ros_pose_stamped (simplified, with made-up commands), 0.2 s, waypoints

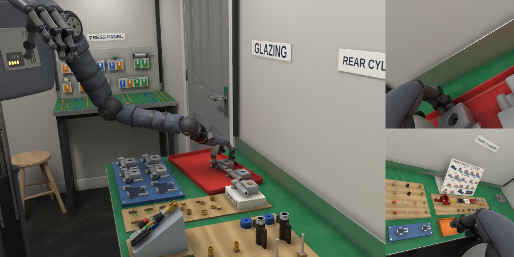R 460 -217 511, 0 0 -100, 100 0 0, 96, tips 15 -12 123, 21 106 124, 4 106 125, -13 107 122, -28 104 102. L 517 535 24, 11 17 -98, -50 -84 -20, 52, tips 15 -12 125, 24 -79 126, 6 -79 126, -10 -40 65, -21 -39 59. Base. Camera 1046 -774 566, -43 86 -27, 90 44 -3
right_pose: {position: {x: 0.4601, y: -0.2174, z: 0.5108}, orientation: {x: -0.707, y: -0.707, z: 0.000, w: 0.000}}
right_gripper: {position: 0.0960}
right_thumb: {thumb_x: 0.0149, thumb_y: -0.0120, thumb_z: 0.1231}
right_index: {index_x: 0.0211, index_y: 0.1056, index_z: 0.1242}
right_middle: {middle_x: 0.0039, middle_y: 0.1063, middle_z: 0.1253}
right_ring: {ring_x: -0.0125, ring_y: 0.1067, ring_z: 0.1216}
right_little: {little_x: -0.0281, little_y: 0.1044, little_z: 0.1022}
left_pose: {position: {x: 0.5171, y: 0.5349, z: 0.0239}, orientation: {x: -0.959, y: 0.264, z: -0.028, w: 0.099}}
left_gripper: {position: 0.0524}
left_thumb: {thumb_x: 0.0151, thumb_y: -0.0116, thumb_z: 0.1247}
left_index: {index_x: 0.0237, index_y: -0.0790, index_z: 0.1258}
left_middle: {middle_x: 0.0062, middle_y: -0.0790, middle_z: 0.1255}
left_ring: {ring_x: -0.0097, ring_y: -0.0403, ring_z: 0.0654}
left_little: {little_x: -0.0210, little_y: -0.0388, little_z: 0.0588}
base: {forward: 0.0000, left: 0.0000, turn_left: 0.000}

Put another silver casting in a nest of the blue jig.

right_pose: {position: {x: 0.4605, y: -0.2173, z: 0.5108}, orientation: {x: -0.708, y: -0.707, z: 0.000, w: 0.000}}
left_pose: {position: {x: 0.5172, y: 0.5353, z: 0.0233}, orientation: {x: -0.958, y: 0.268, z: -0.029, w: 0.099}}
left_gripper: {position: 0.0362}
left_thumb: {thumb_x: 0.0171, thumb_y: -0.0389, thumb_z: 0.1198}
left_index: {index_x: 0.0230, index_y: -0.0688, index_z: 0.1240}
left_middle: {middle_x: 0.0057, middle_y: -0.0689, middle_z: 0.1222}
left_ring: {ring_x: -0.0098, ring_y: -0.0402, ring_z: 0.0629}
left_little: {little_x: -0.0200, little_y: -0.0388, little_z: 0.0558}
base: {forward: 0.0004, left: 0.0000, turn_left: 0.000}
